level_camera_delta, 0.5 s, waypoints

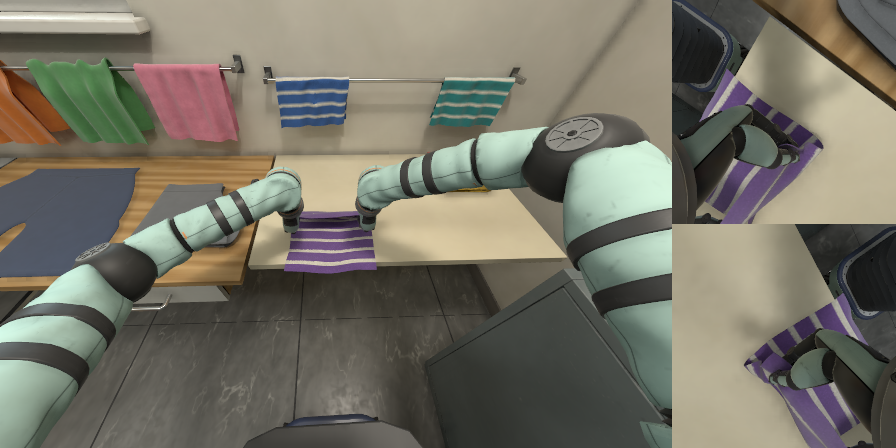R 83 475 462, -15 56 82, 10 83 -55, 0, tips 13 34 105, 18 43 106, 4 41 106. L -111 475 453, 7 56 83, 5 -83 55, 0, tips 12 -31 105, 19 -42 105, 7 -40 106. Base. Head -3 34. Camera 1270, 1 75 67, 100 -1 0

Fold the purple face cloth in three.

R501519477496500500500t502523490i498485493m500492496 L501519477497500500500t502477491i497515493m498507496 B500500500
